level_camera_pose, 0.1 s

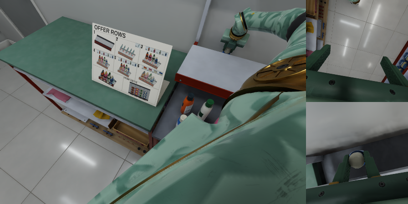R 423 475 670, 21 91 36, 87 0 -49, 29. L -474 106 -103, -1 100 0, -40 0 -92, 110. Base. Head -41 56. Camera 1456, 0 83 55, 100 0 0
R606619418521591536587500451029 L381527224499600500460500408110 B500500500 E500500

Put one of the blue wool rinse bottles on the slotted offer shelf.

R607608416522591535584500445000
